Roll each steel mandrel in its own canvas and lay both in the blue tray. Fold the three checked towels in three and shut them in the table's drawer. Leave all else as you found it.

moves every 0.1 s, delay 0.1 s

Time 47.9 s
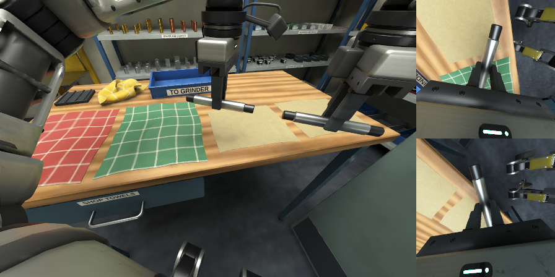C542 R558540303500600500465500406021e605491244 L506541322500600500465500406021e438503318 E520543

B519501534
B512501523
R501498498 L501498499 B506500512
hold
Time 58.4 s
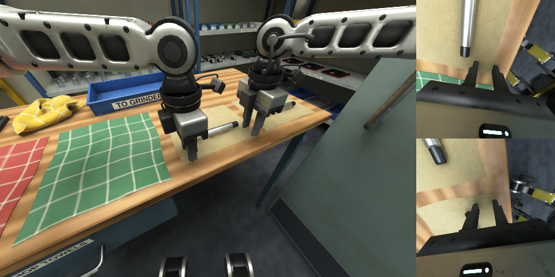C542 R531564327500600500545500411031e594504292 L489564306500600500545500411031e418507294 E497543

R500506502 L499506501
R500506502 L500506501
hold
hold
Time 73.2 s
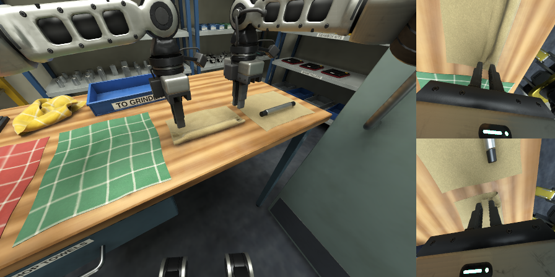C542 R526556349504600493545492411015e573500300 L482557325504600493545491411015e417510295 E497543

R530495512504500502500 L522497501505500502500
R523496510503500502500 L517498501504500501500
R516497508503500501500 L513499500502500501500
R508499504
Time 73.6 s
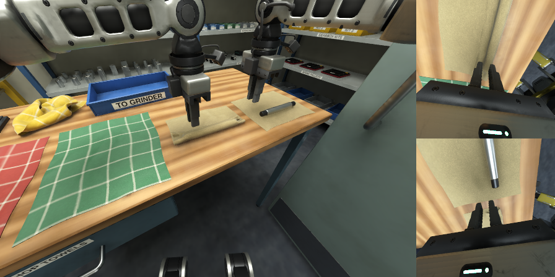C542 R537553354500600499545499411015e581501297 L491556325501600499545499411015e425506296 E497543

L502500500
R500500500
hold
hold
L503501500
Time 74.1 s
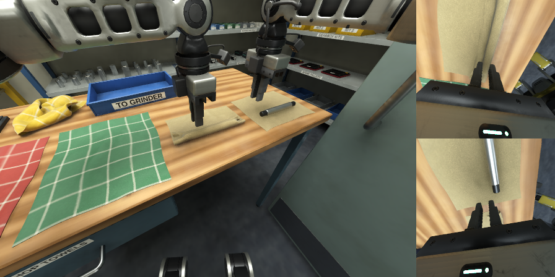C542 R540553355500600500546500411015e583501297 L493555325500600500545500411015e427506297 E497543

L508502500
L514503499
L518504499
L521505499
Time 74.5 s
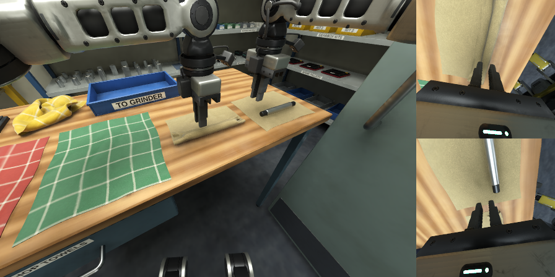C542 R540553355500600500546500411015e583501297 L496556325500600500545500411015e430506297 E497543

L520506499500499500500
L516506499
L511506500
L506506500
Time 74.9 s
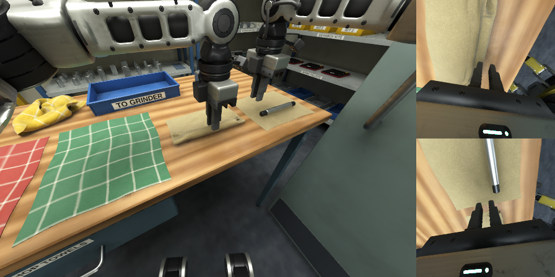C542 R540553355500600500546500411015e582501297 L504559325500600500546500411015e437507299 E497543

L501506500
L499505500e499497499
L499504501e499498499
L499501503
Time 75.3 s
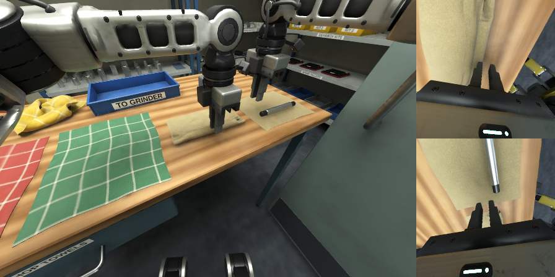C542 R540553355500600500546500411015e583501297 L506561325500600500546500411015e438508299 E497543

L497500505
L496500507
L496500507
L496500507
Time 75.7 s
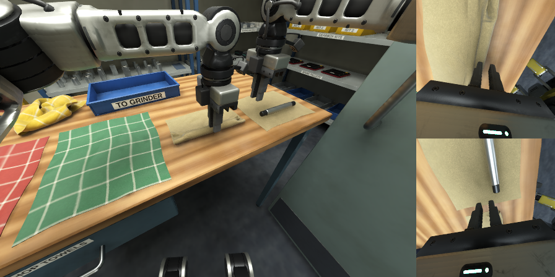C542 R540553355500600500545500411015e583501297 L504561327500600500546500411015e438508299 E497543

L496500507
L496500508
L496500507
L497501507
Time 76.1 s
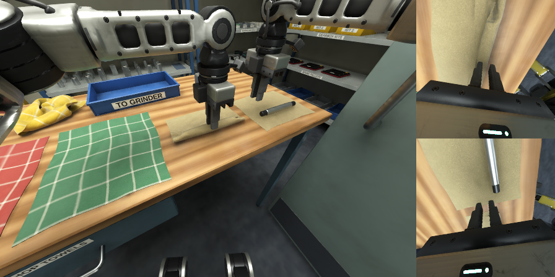C542 R540553355500600500545500411015e583501297 L503561330500600500546500411015e438509300 E497543

L497501507
L496502507
L496502507
L496501508
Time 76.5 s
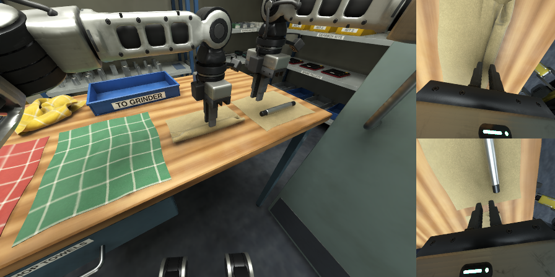C542 R540553355500600500546500411015e582501297 L502561333500600500546500411016e438509300 E497543

L496500507
L496500507
L496499507
L496499507
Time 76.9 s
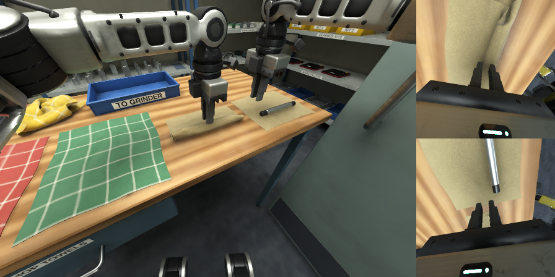C542 R540553355500600500546500411015e583501297 L500561336500600500546500411015e438510300 E497543

L497500507
L497500507
L496500507
L496500507
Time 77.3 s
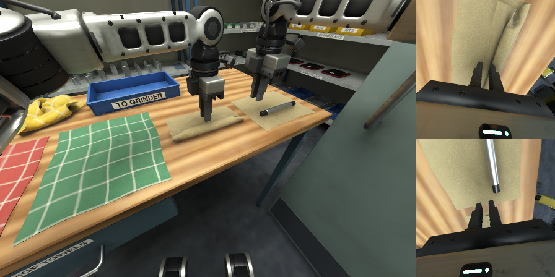C542 R540553355500600500546500411015e583501297 L498561339500600500546500411015e438511300 E497543

L496500507
L497500507
L497500506
L498500504
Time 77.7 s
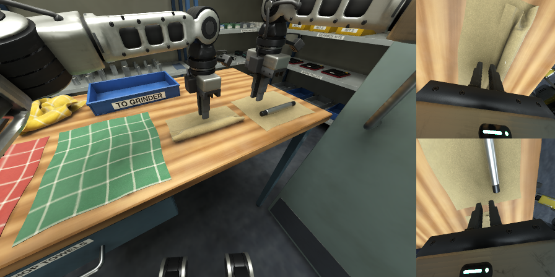C542 R540553355500600500546500411015e583501297 L497561342500600500546500411015e438511300 E497543

hold
hold
hold
L500497500
L500494499
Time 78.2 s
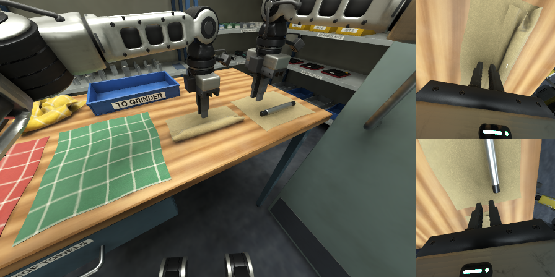C542 R540553355500600500546500411015e583501297 L496561343500600500546500411015e438511300 E497543

L501493498
L502494496
L505496491e499493498
L508499484
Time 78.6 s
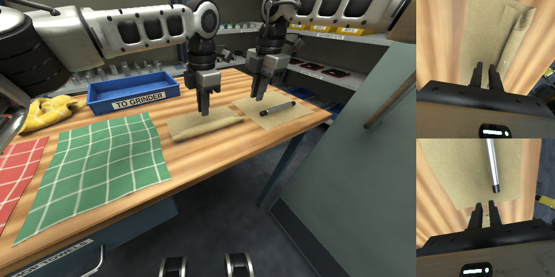C542 R540553355500600500546500411015e583501297 L497558342500600500546500411015e438510300 E497543

L512501477
L514501474
L512500477
L510501482
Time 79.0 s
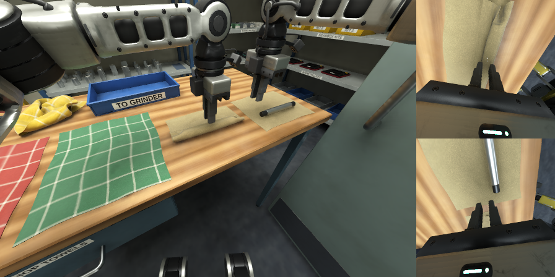C542 R540553355500600500546500411015e583501297 L502559332500600500546500411015e438508299 E497543

L506503489
L503504495
L500505499
L500506499
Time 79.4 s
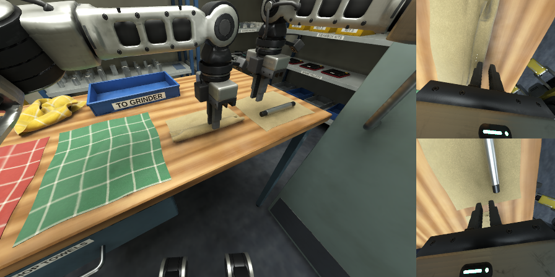C542 R540553355500600500546500411015e583501297 L504560328500600500546500411015e438508299 E497543

L500506499
L500504500
hold
hold
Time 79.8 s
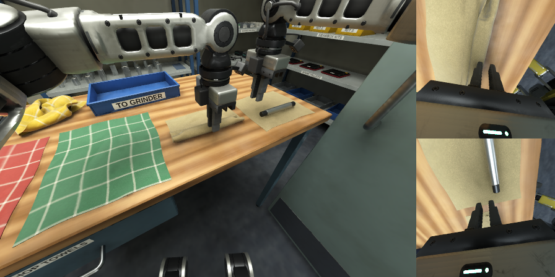C542 R540553355500600500546500411015e583501297 L504562328500600500546500411015e438509300 E497543

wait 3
L500499501500500500496
L499497501500500500494
L499495502
L498495504
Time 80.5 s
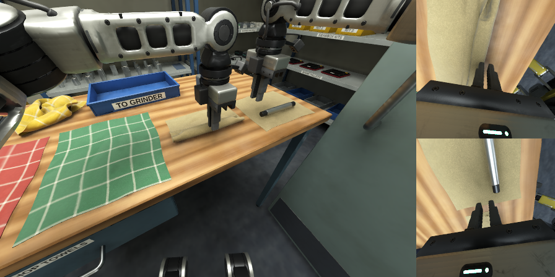C542 R540553355500600500546500411015e583501297 L504561328500600500546500411009e438509300 E497543

L497498505
L497500506
L497501506
L498502505
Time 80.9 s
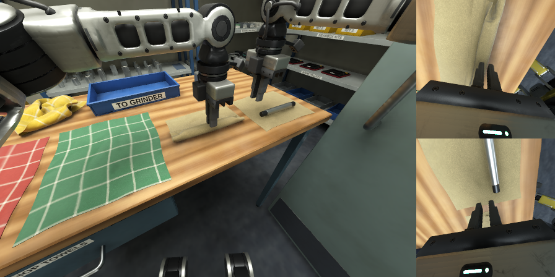C542 R540553355500600500546500411015e583501297 L503560330500600500546500411009e438509300 E497543

L499503502e500498499
L499503500
L500501500
hold
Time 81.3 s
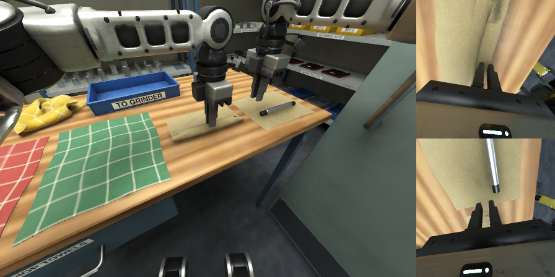C542 R540553355500600500545500411015e583501297 L502561331500600500546500411009e438509300 E497543

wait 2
L500501500
L500503500
L500505500
L500506500
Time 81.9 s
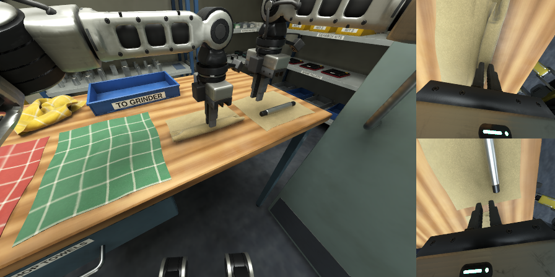C542 R540553355500600500546500411015e583501297 L502561331500600500546500411009e438509300 E497543

hold
hold
L499505502
L498505504
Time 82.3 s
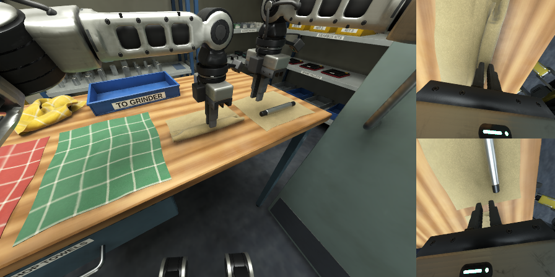C542 R540553355500600500546500411015e583501297 L502561331500600500546500411009e438509300 E497543

L497505505
L497505505
L497505505
L496505506
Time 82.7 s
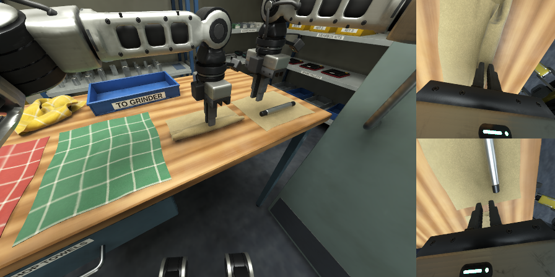C542 R540553355500600500546500411015e583501297 L502561333500600500546500411009e438509300 E497543

L496505506
L497505505
L498505504
L498504504500500500497
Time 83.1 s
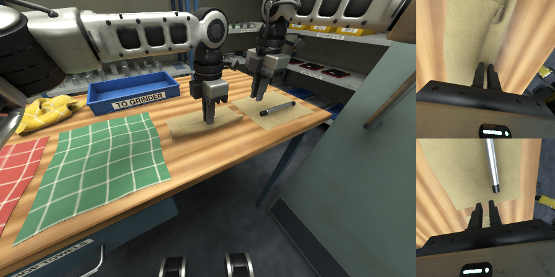C542 R540553355500600500545500411015e583501297 L500562335500600500546500411009e437510300 E497543

L497505505
L497506505500500501507
L497506505
L497505505
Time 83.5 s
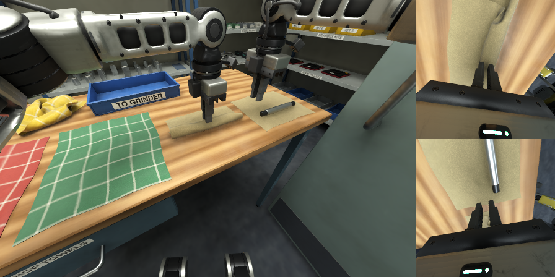C542 R540553355500600500545500411015e583501297 L500561337500600501546501411009e437510300 E497543

L496505505499500500500
L497505504
L497505504
L496505505
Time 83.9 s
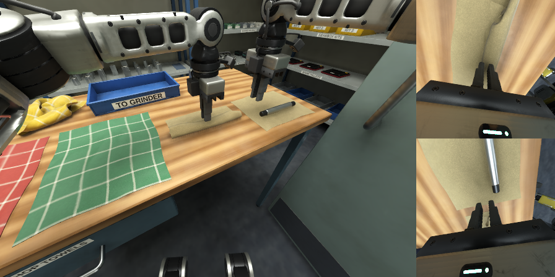C542 R540553355500600500546500411015e582501297 L499561339500600500545500411009e438510300 E497543

L496505506
L496505506
L497505505
hold
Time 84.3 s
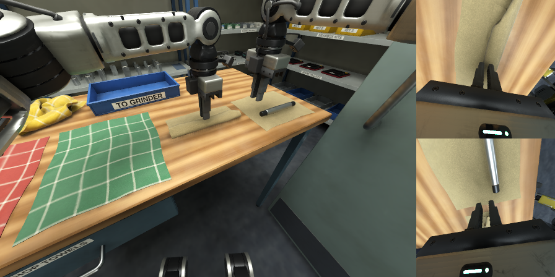C542 R540553355500600500546500411015e582501297 L498561341501600500546500411009e438511300 E497543

hold
L499506500
hold
L499504500
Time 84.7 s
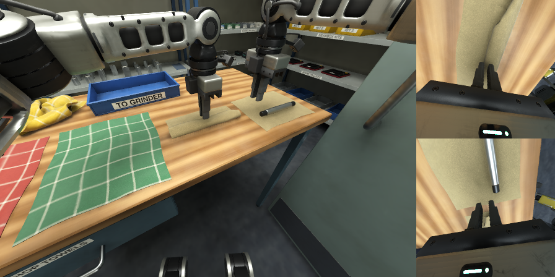C542 R540553355500600500546500411015e582501297 L497561341501600500546500411009e438511300 E497543

L499501500
L500499498500499501500
L503498494
L505497491
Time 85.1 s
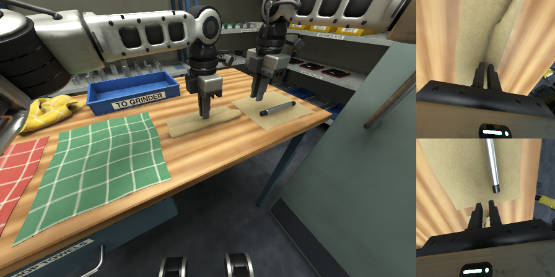C542 R540553355500600500545500411015e583501297 L498561340500600500546500411009e438510300 E497543

L505498491
L504500493
L502502495
L501503497
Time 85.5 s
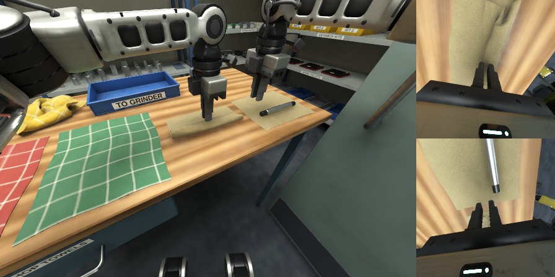C542 R540553355500600500545500411015e583501297 L500560337500600500546500411009e438510300 E497543

L501504499
L501504500
L500502500
hold
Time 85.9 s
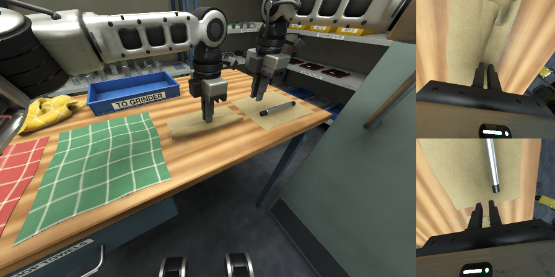C542 R540553355500600500546500411015e583501297 L500561336500600500546500411009e438510300 E497543

hold
L500502500
L500503500
hold
L500504500
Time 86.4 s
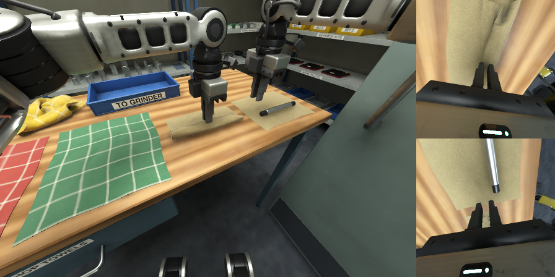C542 R540553355500600500546500411015e583501297 L500561336500600500546500411009e438510300 E497543

hold
L499505503
L497505505
L497504506
L497504506
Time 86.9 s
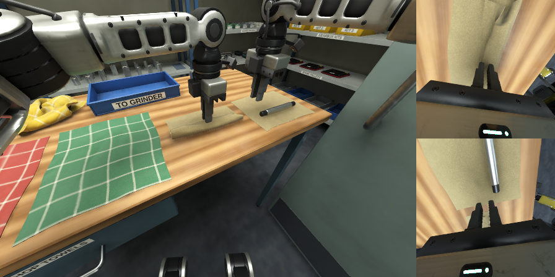C542 R540553355500600500546500411015e583501297 L499561337500600500546500411009e438511300 E497543

L497505506
L496505507
L496505507
L496505507
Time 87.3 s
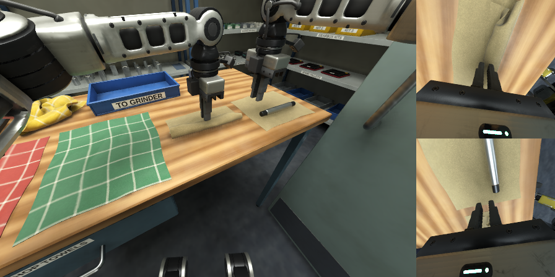C542 R540553355500600500545500411015e583501297 L498561340500600500546500411009e438511301 E497543

L496505506
L496505506
L497505506
L496505506
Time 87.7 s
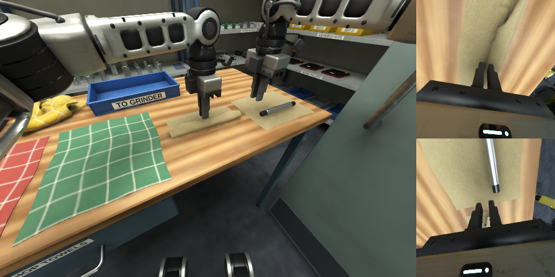C542 R540553355500600500545500411015e583501297 L497561342500600500546500411009e438512301 E497543

L497505505
L497504505
L497501506
L497502506
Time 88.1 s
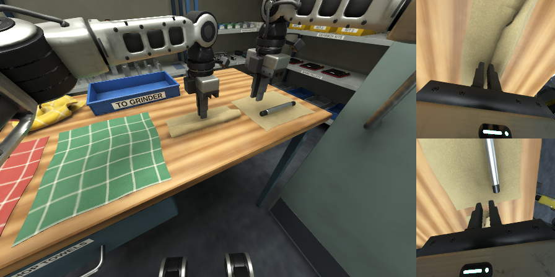C542 R540553355500600500545500411015e583501297 L496563344500600500546500411009e439513301 E497543

hold
hold
hold
hold
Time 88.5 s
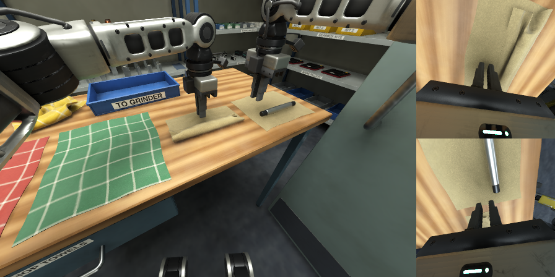C542 R540553355500600500545500411015e583501297 L495563346500600500546500411009e439513301 E497543

hold
hold
L500495500500503500504
L500490499500506500511
R501500501 L501487498501508500500
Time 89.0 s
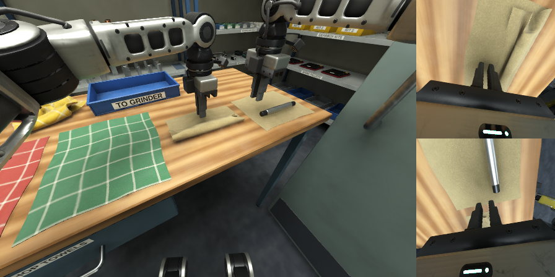C542 R540553355500600500546500411015e583501297 L495563346500600500545500411013e439513301 E497543

L501488497501510500507
R502500501 L501492497500511500500
R502500501 L501497497499512500508
R503500502 L502499496500513500500
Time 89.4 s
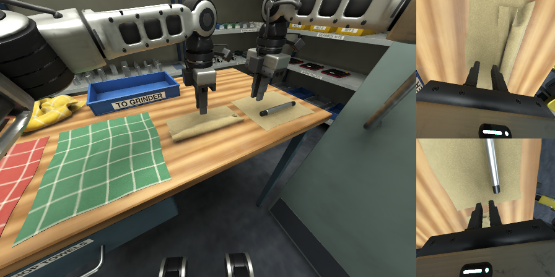C542 R540553355500600500546500411015e583501297 L495558345500600501532501405027e439511300 E497543

R503500502 L502500495500513500509
R503500502 L503499495500514500500
R503501502e499497500 L503500495500516501509
R503501502 L503500494500517501500
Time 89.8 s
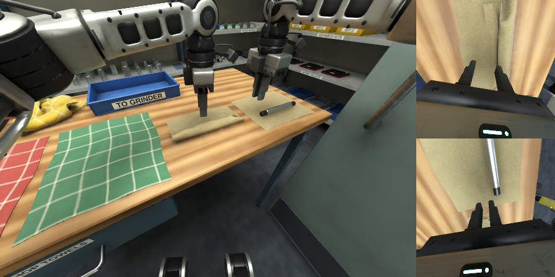C542 R541553356500600500546500411015e583501297 L496557343500600501512501401044e438511300 E497543

R503499503 L504500493500517500508
R504500503 L504500493499517500500e500498499
R504500502 L503499493499517500508
R504500502 L504499493500517500500
